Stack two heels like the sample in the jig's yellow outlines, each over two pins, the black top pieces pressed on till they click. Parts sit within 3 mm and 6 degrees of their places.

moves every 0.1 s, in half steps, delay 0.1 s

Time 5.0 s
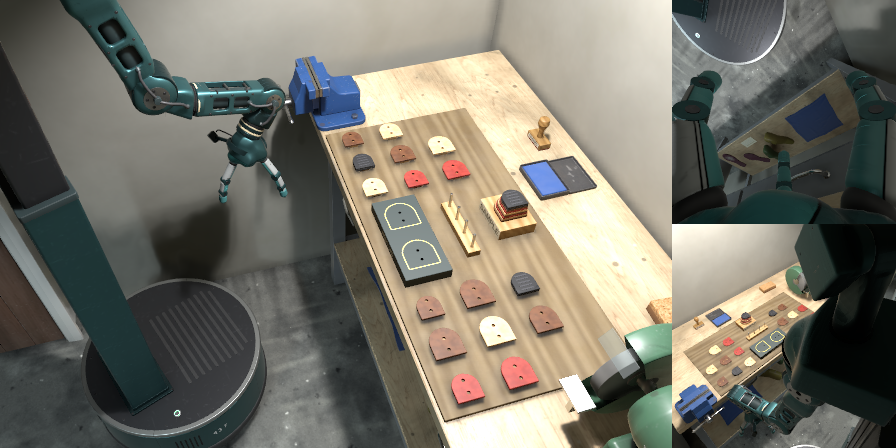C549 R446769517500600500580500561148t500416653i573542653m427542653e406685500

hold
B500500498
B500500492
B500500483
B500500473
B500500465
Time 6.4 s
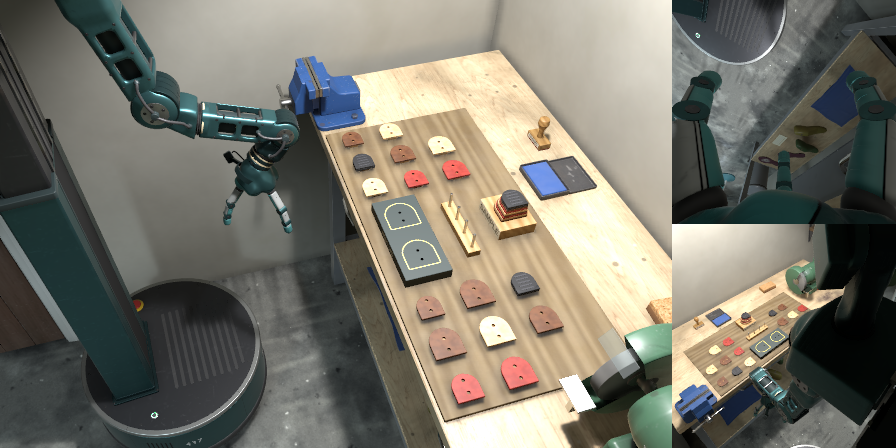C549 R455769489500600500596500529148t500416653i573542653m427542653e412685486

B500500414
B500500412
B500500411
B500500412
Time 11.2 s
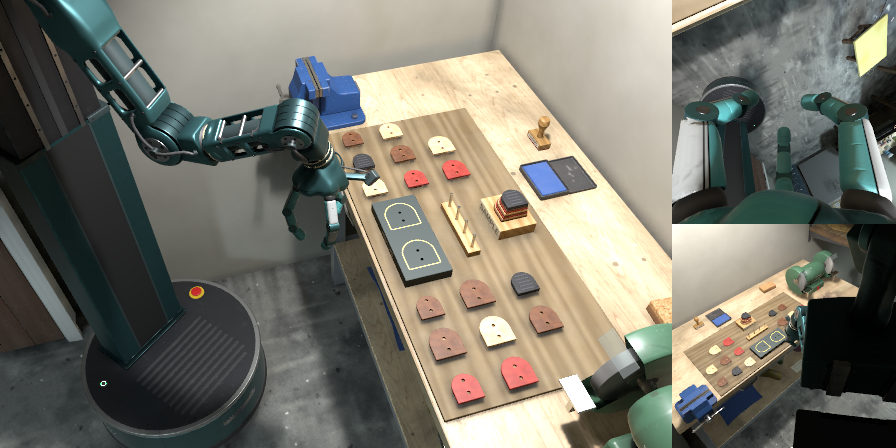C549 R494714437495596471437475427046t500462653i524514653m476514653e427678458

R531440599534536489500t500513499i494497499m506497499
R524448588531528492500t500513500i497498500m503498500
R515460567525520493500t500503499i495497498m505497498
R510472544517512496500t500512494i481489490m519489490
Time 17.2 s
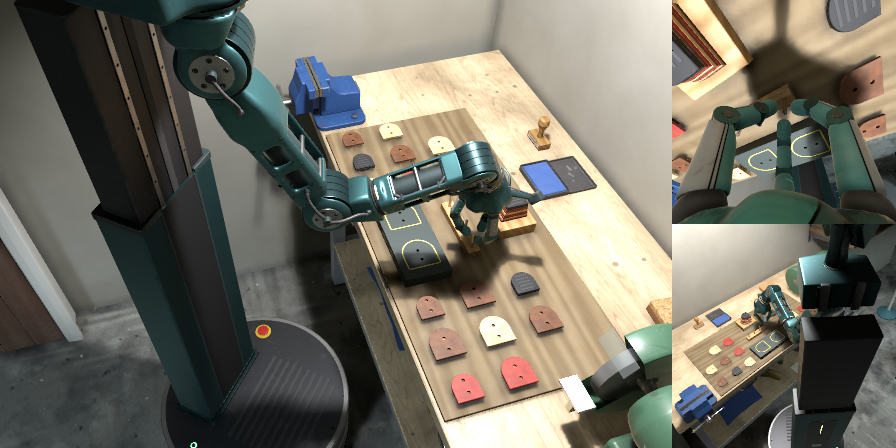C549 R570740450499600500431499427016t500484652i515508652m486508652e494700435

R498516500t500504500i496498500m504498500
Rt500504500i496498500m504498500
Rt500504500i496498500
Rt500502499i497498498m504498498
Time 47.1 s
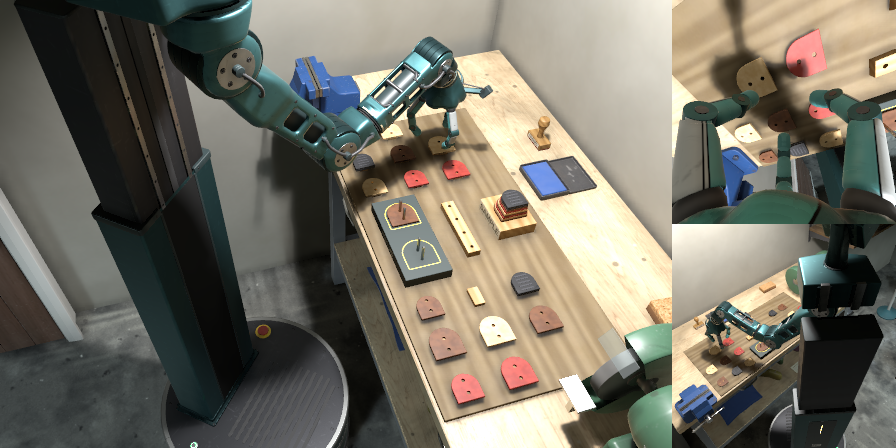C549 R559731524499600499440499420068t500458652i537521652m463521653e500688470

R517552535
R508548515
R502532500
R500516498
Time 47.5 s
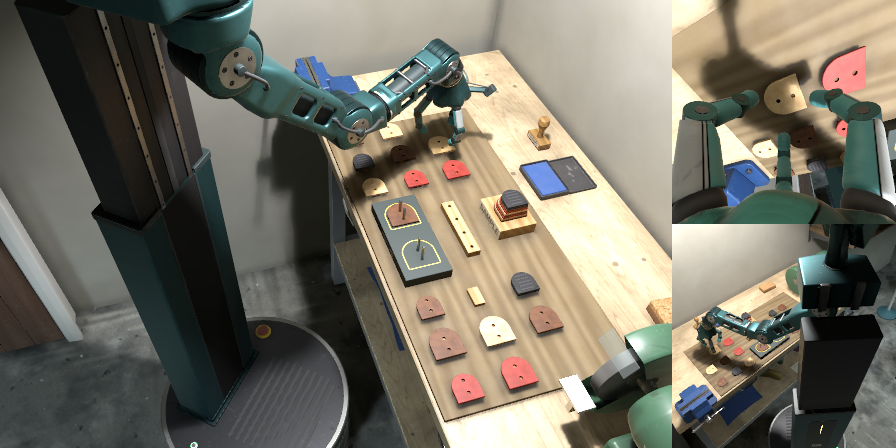C549 R562741531499600500441499419068t500458652i537521652m463521653e502685473

hold
hold
hold
R500508500
R500514500
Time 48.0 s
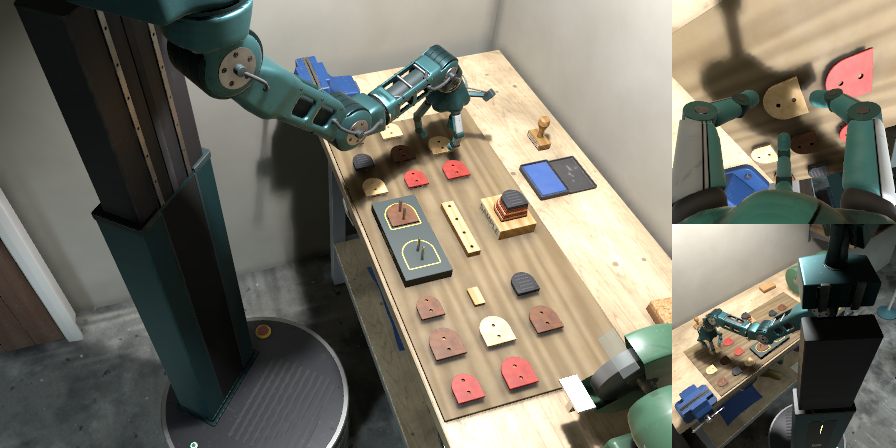C549 R562742531500600500441500419068t500458652i537521652m463521653e502685473

R500526498
R502532500t500502500i498499500m503498499
R500530498t500505500i496498500m505497499
R500518500m504497500
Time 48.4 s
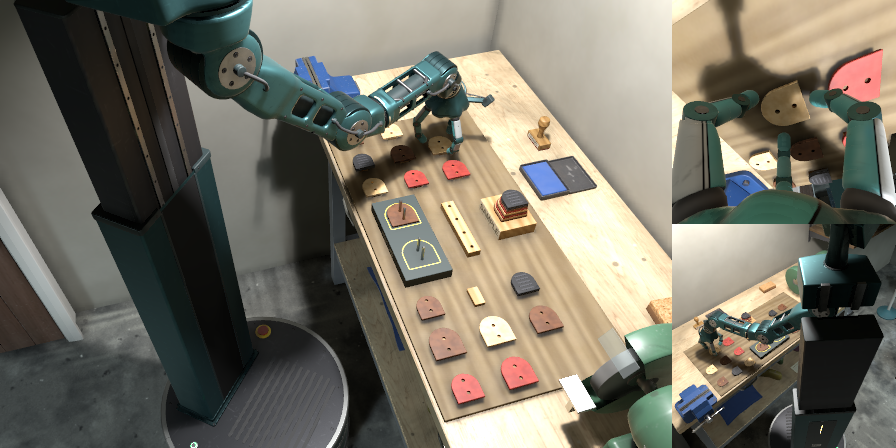C549 R562748531500600500441500419066t500459652i536521652m465520652e502685473

R500510500t500505500i496498500m504498500
Rt500504500i496498500m504498500
R500500500t500504500i496498500m504498500
Rt500504499i495497499m505497499
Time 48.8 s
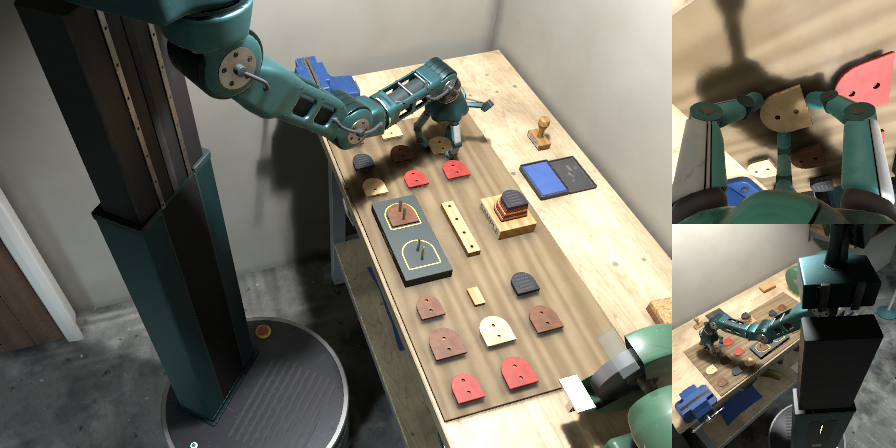C549 R562749531500600500441500419056t500465653i532518652m469518652e502685473

Rt500514495i482490493m518490493
R500498500t500524491i471483486m529483486
R500486500t500527489i467481483m533481483
R500470498m532482483
R499442496
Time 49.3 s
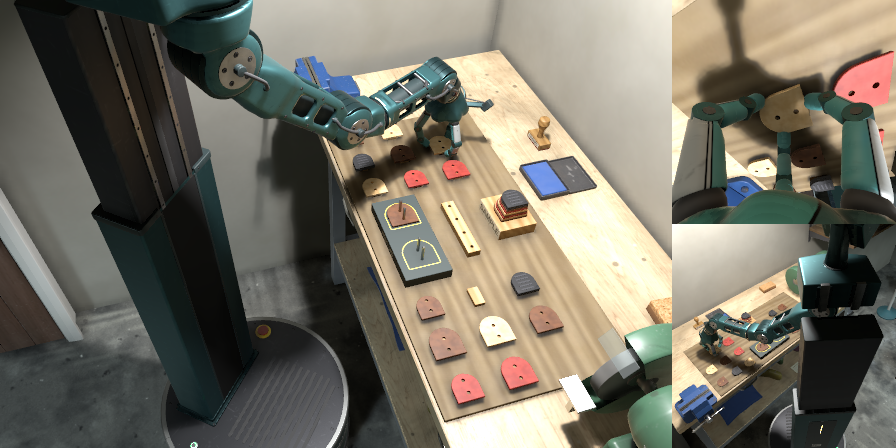C549 R562748531500600500441500419052t500466652i530517652m471517652e502685473

R495420489m531482484
R483418463
R469438431
R456466407
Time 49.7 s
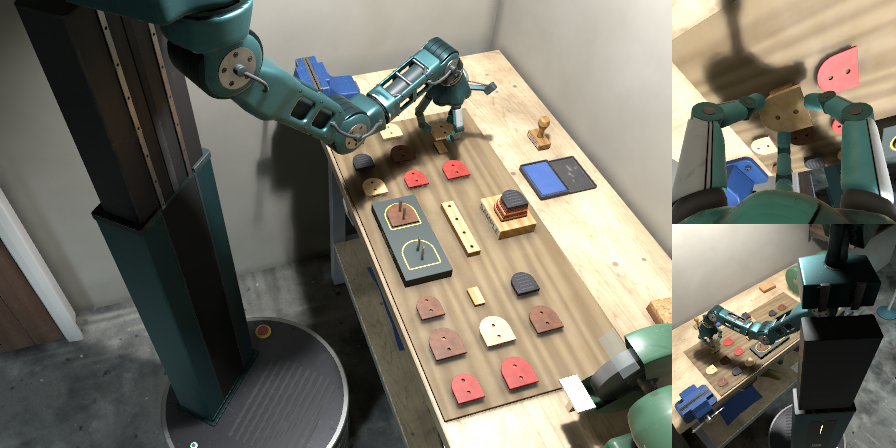C549 R560733526501600501441501419052t500466652i530517652m471517652e499690468

R452486394
R449500390
R449502390
R449502390
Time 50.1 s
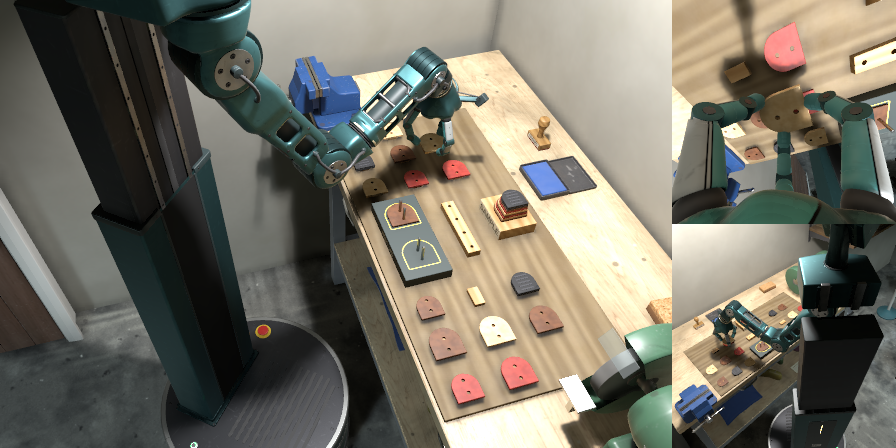C549 R550730505501600501441501419052t500466652i530517652m471517652e488700454

R449502390
R449502390
R450502394
R458504409498500502500
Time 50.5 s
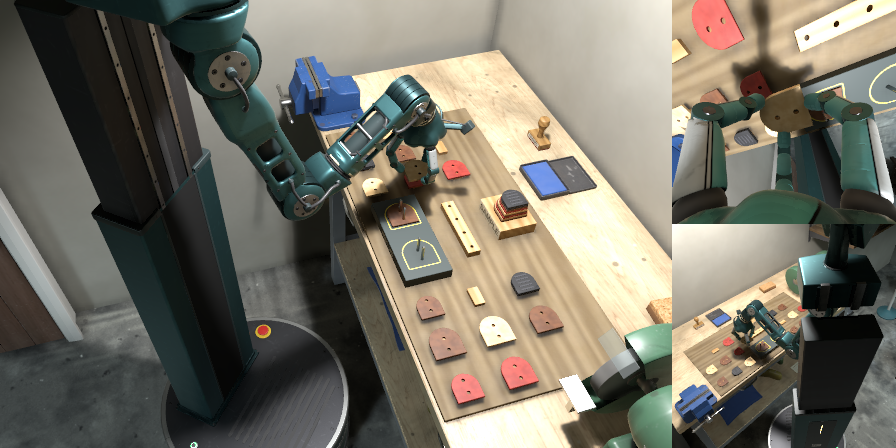C549 R540730483501600501441501419052t500466652i530517652m471517652e476706442

R468510429
R480520457
R491526479
R497522492
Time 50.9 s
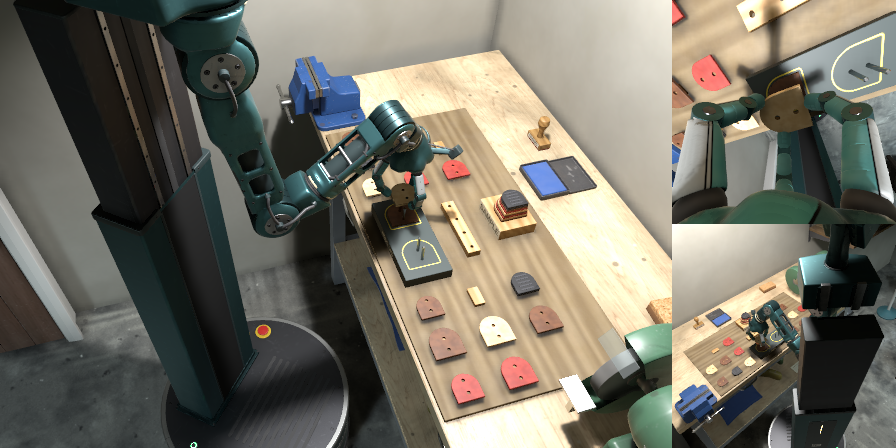C549 R534733470500600500441501419052t500466652i530517652m471517652e468707438

hold
R500504500
hold
hold
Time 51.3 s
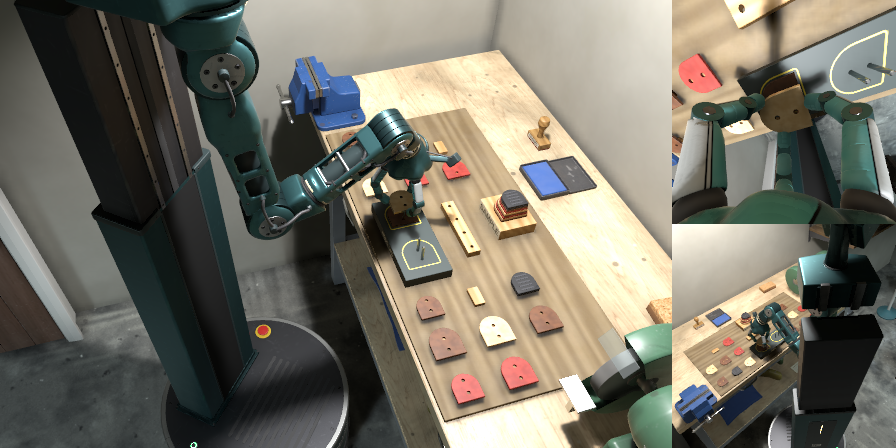C549 R534735470500600500441500419052t500466652i530517652m471517652e468708437

hold
R500506500i469481484m531481484
R500514500
R500526500
R500534500t500520492i476485489m524485489
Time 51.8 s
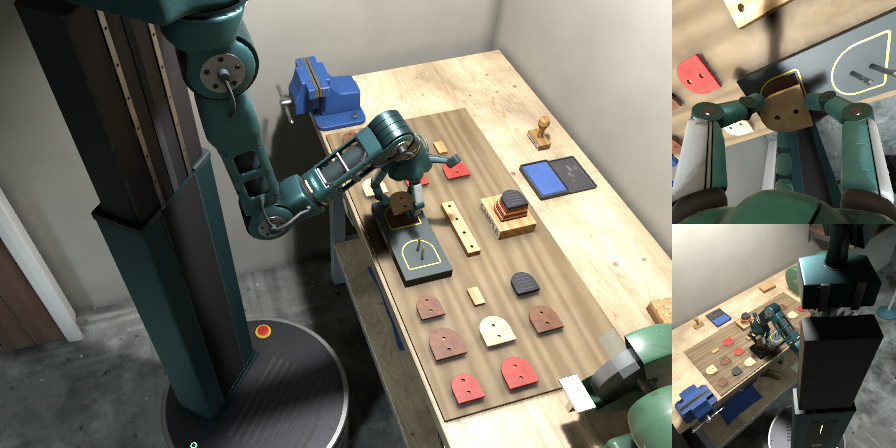C549 R534737470500600500441500419052t500466652i530517652m471517652e467708437

R498536500t500507498i491495498m509495498
R498532500t500499500i501500500m499500500
R500520500t500499500
Rt500499500i501501500m499501500
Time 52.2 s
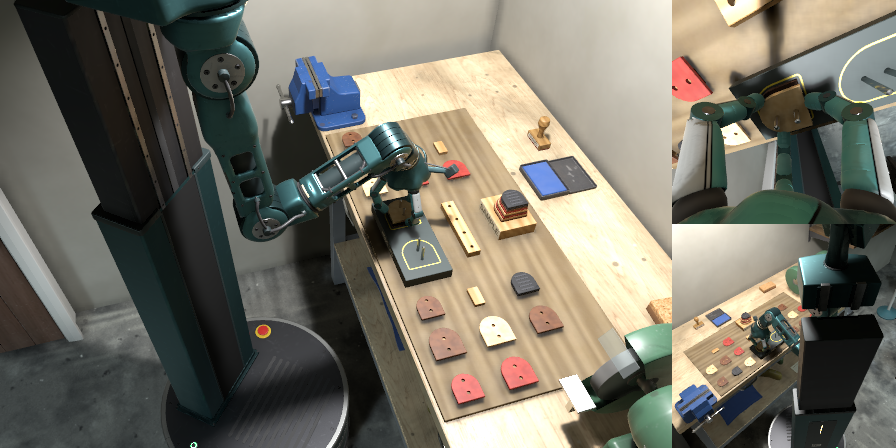C549 R534744470500600500441500419055t500464652i532518652m469518652e464708436

Rt500498500i501501500m499501500
Rt500496500i503502500m497502500
hold
R500498500i501501500
